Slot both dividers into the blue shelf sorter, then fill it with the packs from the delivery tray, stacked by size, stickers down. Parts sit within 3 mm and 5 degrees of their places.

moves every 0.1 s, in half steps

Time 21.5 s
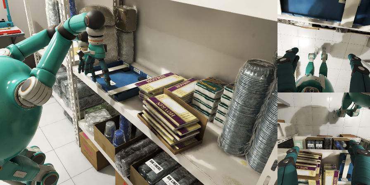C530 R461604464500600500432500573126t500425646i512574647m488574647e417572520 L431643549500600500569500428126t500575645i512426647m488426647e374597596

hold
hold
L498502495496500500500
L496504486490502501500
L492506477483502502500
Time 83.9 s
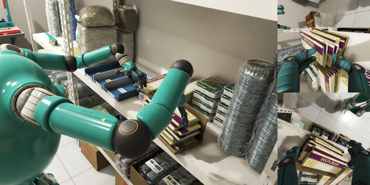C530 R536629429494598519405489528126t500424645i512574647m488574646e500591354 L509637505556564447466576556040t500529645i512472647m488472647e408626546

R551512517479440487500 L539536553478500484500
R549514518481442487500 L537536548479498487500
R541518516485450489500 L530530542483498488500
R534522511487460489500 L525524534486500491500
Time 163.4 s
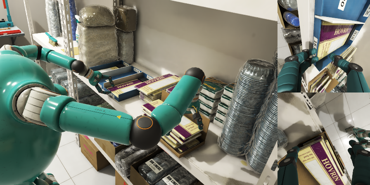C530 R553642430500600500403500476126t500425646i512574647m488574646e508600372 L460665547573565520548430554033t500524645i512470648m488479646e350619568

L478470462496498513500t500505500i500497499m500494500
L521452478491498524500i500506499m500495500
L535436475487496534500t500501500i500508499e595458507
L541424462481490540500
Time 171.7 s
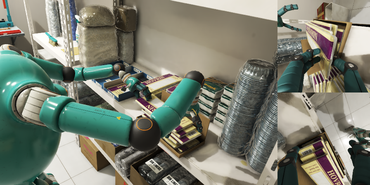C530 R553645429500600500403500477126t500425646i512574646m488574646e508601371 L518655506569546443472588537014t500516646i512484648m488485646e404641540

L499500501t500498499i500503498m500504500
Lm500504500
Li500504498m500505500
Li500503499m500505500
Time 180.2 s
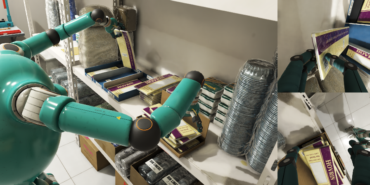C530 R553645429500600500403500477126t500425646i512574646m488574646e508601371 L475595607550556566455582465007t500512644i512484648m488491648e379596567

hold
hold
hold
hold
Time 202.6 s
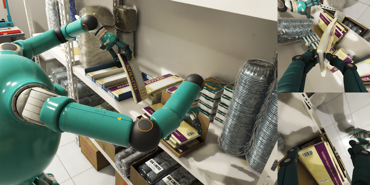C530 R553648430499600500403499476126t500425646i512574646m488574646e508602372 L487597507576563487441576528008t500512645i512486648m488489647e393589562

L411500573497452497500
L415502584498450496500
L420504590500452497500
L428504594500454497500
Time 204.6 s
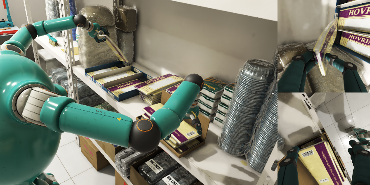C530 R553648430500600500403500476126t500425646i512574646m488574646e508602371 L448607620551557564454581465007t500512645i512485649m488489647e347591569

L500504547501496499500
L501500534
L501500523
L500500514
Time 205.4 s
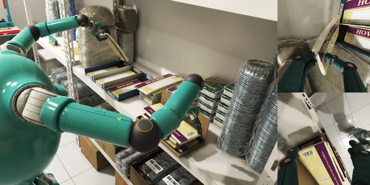C530 R553648430500600500403500476126t500425646i512574646m488574646e508602371 L448608629550556566455582464007t500511644i512485649m488489647e350592570

hold
hold
hold
hold
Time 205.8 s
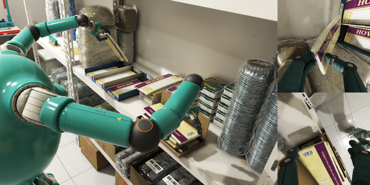C530 R553648430500600500403500476126t500425646i512574646m488574646e508602371 L448608629550556566455582464007t500512644i512485649m488489647e350592570

hold
hold
hold
hold
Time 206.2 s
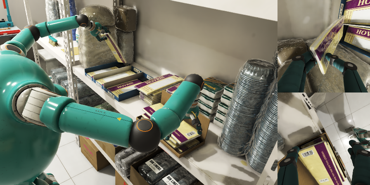C530 R553648430500600500403500476126t500425646i512574647m488574646e508602371 L448608629550556566455582464008t500513645i512485649m488489647e350592570

hold
hold
hold
hold
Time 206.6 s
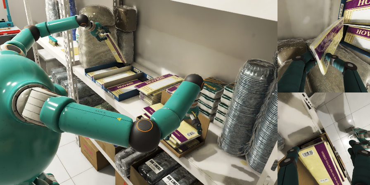C530 R553648430500600500403500476126t500425646i512574646m488574646e508602371 L448608629550556566455582464008t500513645i512485649m488489647e350592570

hold
hold
hold
hold
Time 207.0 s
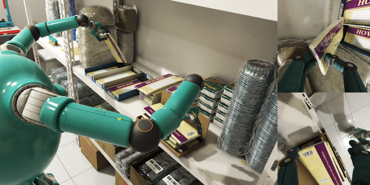C530 R553648430500600500403500476126t500425646i512574646m488574646e508602371 L448608629550556566455582464008t500512645i512485649m488490647e350592570

hold
hold
hold
hold
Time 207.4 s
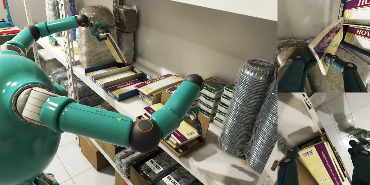C530 R553648430500600500403500476126t500425646i512574646m488574646e508602371 L448608629550556566455582464008t500512645i512485649m488490647e350592570

hold
hold
hold
hold
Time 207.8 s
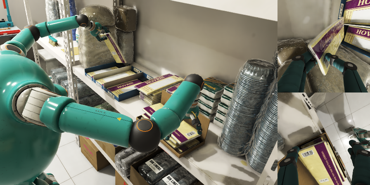C530 R553648430500600500403500476126t500425646i512574646m488574646e508602371 L448608629550556566455582464008t500512645i512485649m488490647e350592570

hold
hold
hold
hold
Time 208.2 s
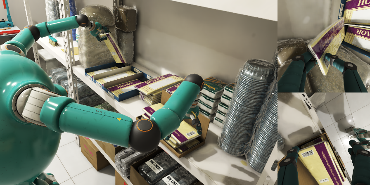C530 R553648430500600500403500476126t500425646i512574646m488574646e508602371 L448608629550556566455582464008t500512645i512485649m488490647e350592570

hold
hold
hold
hold
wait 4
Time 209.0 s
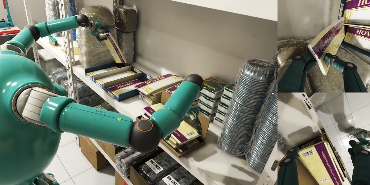C530 R553648430500600500403500476126t500425646i512574646m488574646e508602371 L448608629550556566455582464008t500512645i512485649m488490647e350592570

hold
hold
hold
hold
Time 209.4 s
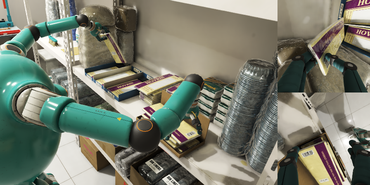C530 R553648430500600500403500476126t500425646i512574646m488574646e508602371 L448608629550556566455582464008t500512645i512485649m488490647e350592570

hold
hold
hold
hold
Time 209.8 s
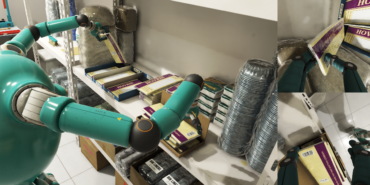C530 R553648430500600500403500476126t500425646i512574646m488574646e508602371 L448608629550556566455582464008t500512645i512485649m488490647e350592570

hold
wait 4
L499498499501500501500
L499496499503502503500
L500496497507502504500
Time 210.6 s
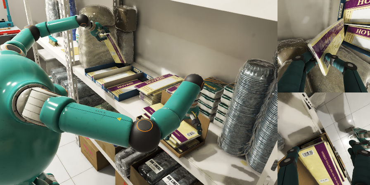C530 R553648430500600500403500476126t500425646i512574647m488574646e508602371 L448608629549556566454582465008t500512645i512485649m488490647e350592570

L500494497510502507500
L500494497510504507500
L500492497510504507500
L499494499512504508500
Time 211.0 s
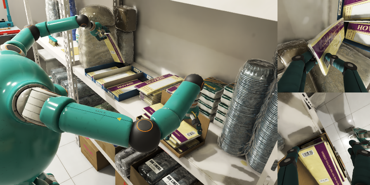C530 R553648430500600500403500476126t500425646i512574646m488574646e508602371 L448606629548554569449581472008t500512645i512485649m488490647e350592570

L501494499512504508500
L500496497512502508500
L500496497510502507500
L500496497509502505500
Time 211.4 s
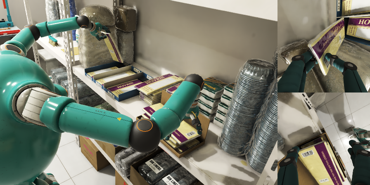C530 R553648430500600500403500476126t500425646i512574646m488574646e508602371 L448606628546551572443580480008t500512645i512485649m488490647e350592570

L500494500506502503500
hold
hold
L499500499500500500500
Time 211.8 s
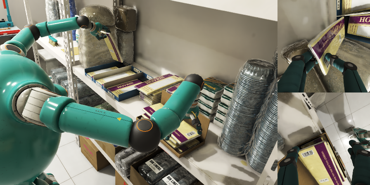C530 R553648430500600500403500476126t500425646i512574646m488574646e508602371 L448605628546550573442579482008t500512645i512485649m488490647e350591570

hold
hold
L500498500
hold
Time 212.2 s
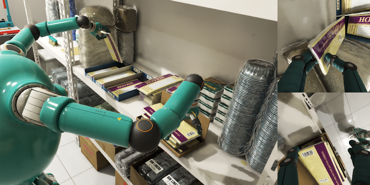C530 R553648430500600500403500476126t500425646i512574646m488574646e508602371 L448605628546550573442579482008t500512645i512485649m488490647e350591570

hold
hold
hold
hold
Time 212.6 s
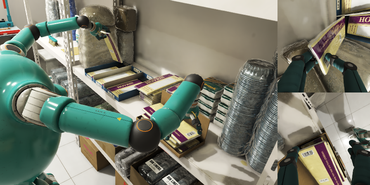C530 R553648430500600500403500476126t500425646i512574646m488574646e508602371 L448605628546550573442579482008t500512645i512485649m488490647e350591570

hold
hold
hold
hold
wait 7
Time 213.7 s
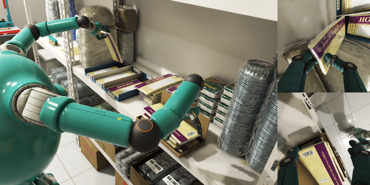C530 R553648430500600500403500476126t500425646i512574646m488574646e508602371 L448605628546550573442579482007t500512645i512485649m488490647e350591570

hold
hold
hold
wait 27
L500500503
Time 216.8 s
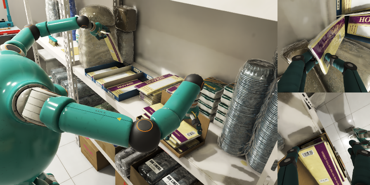C530 R553648430500600500403500476126t500425646i512574646m488574646e508602371 L448605628546550573442579482007t500511644i512485649m488490647e350591570

L500502506500502500500
L500504508500504500500
L499506513501504499500
L499508516501506499500
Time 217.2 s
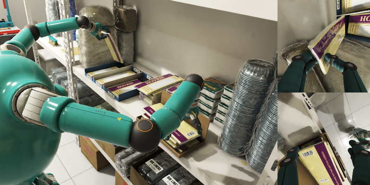C530 R553648430500600500403500476126t500425646i512574646m488574646e508602371 L448606631548550572441579484007t500511644i512485649m488489647e349592570

L498508517500506500500
L498508517500506500500
L499510516501506499500
L500520514e496500499
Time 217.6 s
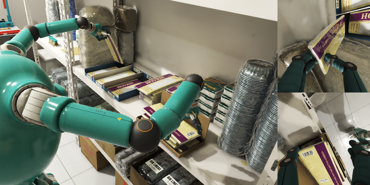C530 R553648430500600500403500476126t500425646i512574646m488574646e508602371 L448609634551550570441579486007t500511644i512485649m488489647e348593570

L499530510500504500500
L496544502
L488558492
L477558478500500503500
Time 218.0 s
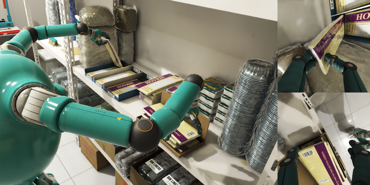C530 R553649430500600500403500476126t500425646i512574646m488574646e508602371 L446619634552551569440579487007t500511644i512485649m488489647e346595570

L464556466500500506500
L452558455497500509500
L446568449497500511500
R501502501 L452578452497500511500
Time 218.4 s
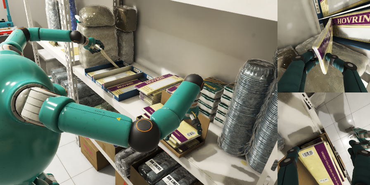C530 R553648429500600500403500476126t500425646i512574646m488574646e508602371 L436632624549554569435575487007t500512645i512486648m488490647e336594568

L459588456497500511500
L466586463499500510500
L471584467499500510500
L480582475497500509500e497520500
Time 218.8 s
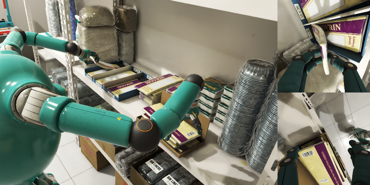C530 R553649430500600500403500476126t500425646i512574646m488574646e508602371 L429650616545558568430570486007t500514646i512487647m488493646e331597566

L488576483497500509500m500503499
L494566489497500509500
L495556490499500507500
L497540494
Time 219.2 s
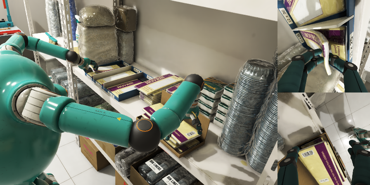C530 R553648430500600500403500476126t500425646i512574646m488574646e508602371 L427663613542561567427567485008t500516647i512487647m488495645e332603567

L501526496500500503500
L501514499
hold
hold
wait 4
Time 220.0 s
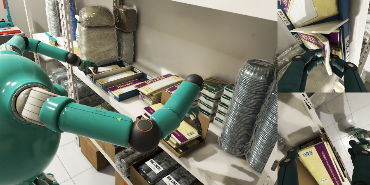C530 R553648430500600500403500476126t500425646i512574646m488574646e508602371 L427665613542561567427567486008t500516647i512488646m488494645e333605567

hold
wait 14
L501500499
L498500496
L498502493
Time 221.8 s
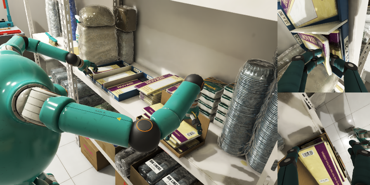C530 R553649430500600500403500476126t500425646i512574647m488574646e508602371 L427665612542561567427567486008t500516647i512488646m488494645e332605566

Li500506498
Lt500494497i500503499m500497500
L499500499t500501498i500496500m500490501
Lt500506499i500491500m500485501
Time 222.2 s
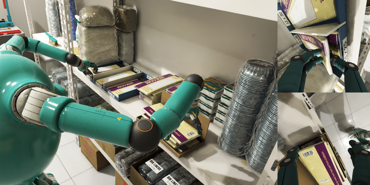C530 R553649430500600500403500476126t500425646i512574646m488574646e508602371 L427666612542561567427567486014t500519646i512485646m488489646e332605566

Lt500506499i500491500m500487501
L501500501500500503500t500505499i500492500
Li500494501m500496500
hold
